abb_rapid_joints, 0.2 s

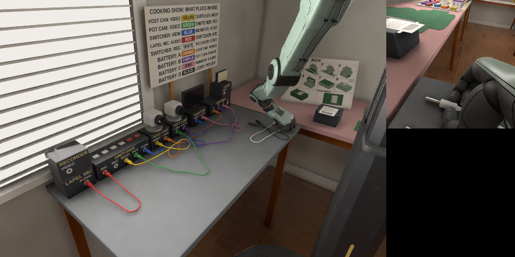R joints 57 29 33 -45 -79 160, 212 -531 -3, -9 -46 -88, -98 20 0, 1, tips 23 41 128, 25 68 130, 8 52 88, -14 48 79. Torso joints 805. Base. Camera 24 727 635, 46 -75 -48, -85 -53 1
MoveAbsJ [57.4,29.0,33.2,-44.9,-78.5,159.5], vmax, fine, tool0;
g_MoveTo 0.6;
Set_thumb [22.6,40.6,127.5];
Set_index [24.6,68.0,129.6];
Set_middle [8.3,52.4,88.1];
Set_ring [-13.7,48.2,78.9];
Set_torso [805.1];
Set_base [0.0,0.0,0.0];

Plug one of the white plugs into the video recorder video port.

MoveAbsJ [57.4,29.0,33.1,-44.9,-78.5,159.6], vmax, fine, tool0;
g_MoveTo 0.0;
Set_thumb [24.2,58.6,118.4];
Set_index [28.0,51.2,118.8];
Set_middle [8.3,52.4,84.2];
Set_ring [-13.7,48.2,75.4];
Set_base [0.2,0.0,0.0];
